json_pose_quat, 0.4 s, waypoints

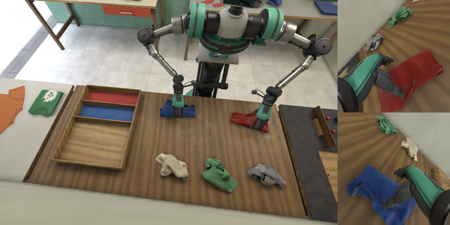R 403 -233 46, 0 4 -100, 99 12 1, 96, tips 15 -10 124, 21 104 125, 4 103 125, -13 104 122, -28 102 104. L 425 262 47, 1 -4 -100, -98 19 -2, 96, tips 15 11 123, 21 -103 125, 4 -105 126, -13 -105 121, -28 -104 103. Base. Camera 931 -257 962, -47 -5 -88, -12 99 1
{"right": {"position": [0.403, -0.233, 0.046], "rotation": [0.012, -0.662, -0.749, -0.015], "gripper": 0.096, "thumb": [0.015, -0.010, 0.124], "index": [0.021, 0.104, 0.125], "middle": [0.004, 0.103, 0.125], "ring": [-0.013, 0.104, 0.122], "little": [-0.028, 0.102, 0.104]}, "left": {"position": [0.425, 0.262, 0.047], "rotation": [0.007, 0.637, -0.771, 0.019], "gripper": 0.096, "thumb": [0.015, 0.011, 0.123], "index": [0.021, -0.103, 0.125], "middle": [0.004, -0.105, 0.126], "ring": [-0.013, -0.105, 0.121], "little": [-0.028, -0.104, 0.103]}, "base": [0.000, 0.000, 0.000]}

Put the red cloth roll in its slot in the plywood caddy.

{"right": {"position": [0.402, -0.233, 0.024], "rotation": [0.012, -0.662, -0.749, -0.012], "thumb": [0.015, -0.009, 0.124], "ring": [-0.012, 0.104, 0.122]}, "left": {"position": [0.427, 0.262, 0.025], "thumb": [0.015, 0.011, 0.124], "index": [0.021, -0.105, 0.124], "middle": [0.004, -0.105, 0.125]}, "base": [0.000, -0.001, 0.001]}
